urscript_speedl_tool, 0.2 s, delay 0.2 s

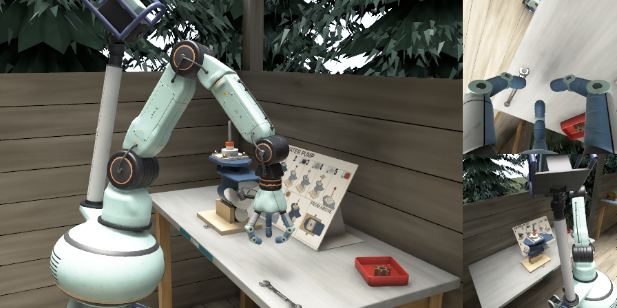R 102 486 1223, -1 100 0, 88 0 47, 41, tips 0 -33 135, 23 13 133, -23 13 133. Base. Camera 1313, 0 20 98, 100 0 0

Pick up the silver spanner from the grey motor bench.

speedl(in_tool([-0.168, -0.051, 0.121, 0.00, 0.00, 0.00]), a=5)
rq_move(187)
set_thumb([0.000, 0.006, -0.001])
set_index([0.000, 0.000, 0.000])
set_middle([-0.005, 0.001, -0.001])
set_base([0.000, 0.000, 0.00])
